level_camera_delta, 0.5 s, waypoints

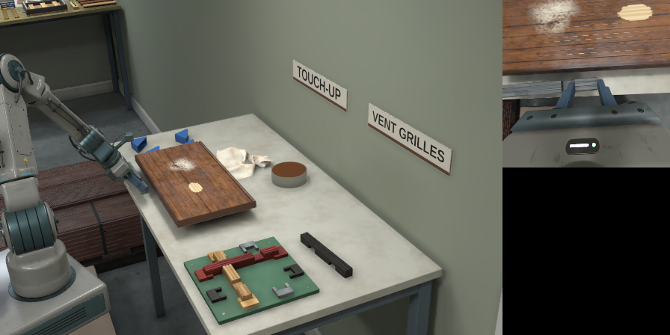R -397 928 1752, 52 82 24, 43 0 -90, 43. Base. Camera 993, -2 45 89, 100 5 0

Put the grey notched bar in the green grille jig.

R551458443500499500490 B500500500
